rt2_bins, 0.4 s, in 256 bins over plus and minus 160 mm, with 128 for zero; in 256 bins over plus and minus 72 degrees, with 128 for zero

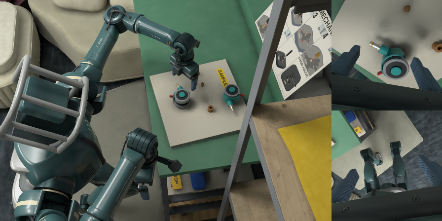R 338 -100 290, 0 0 -100, 0 -100 0, 110. L 400 389 111, -1 0 -100, 76 -65 -1, 94. Base. Camera 470 -532 1337, -9 53 -84, 99 11 -3

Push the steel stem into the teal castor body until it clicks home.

0 128 128 128 128 128 128 0 127 129 96 128 128 128 38 128 128 128
